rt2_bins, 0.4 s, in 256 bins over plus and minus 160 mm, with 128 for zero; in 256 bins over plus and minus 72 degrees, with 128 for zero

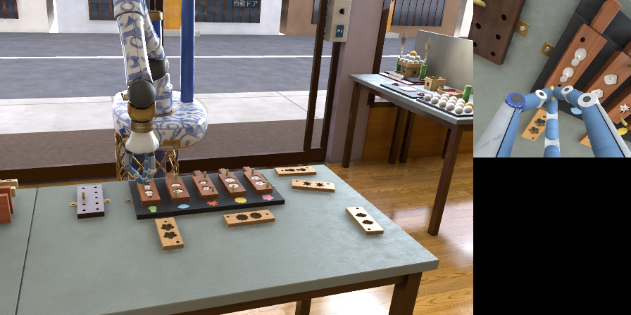R 479 -91 92, -1 0 -100, 0 100 0, 2, tips 0 -8 145, 8 4 146, -9 5 146. Base. Camera 1715 -233 664, -88 30 -37, 30 95 5

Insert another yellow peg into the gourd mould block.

0 130 140 117 128 128 128 254 128 128 128 128 128 128 128 128 128 128 128 128
